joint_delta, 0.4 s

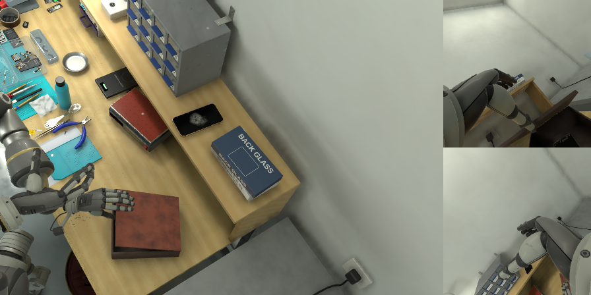R joints 94 18 -52 126 -144 66 -35, 468 141 636, 5 100 0, 100 -5 -3, 81, tips 13 -10 103, 18 89 104, 3 90 105, -11 90 102, -24 88 86. L joints 8 48 -39 119 -68 -58 102, 536 241 172, 85 15 -51, -50 -8 -86, 81, tips 12 10 103, 18 -89 104, 3 -90 105, -11 -90 102, -24 -88 86. Torso joints 248. Camera 705 -232 1466, 4 50 -86, 97 19 16

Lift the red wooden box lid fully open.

L538491526480391506563500t500497501i500500500m500500500
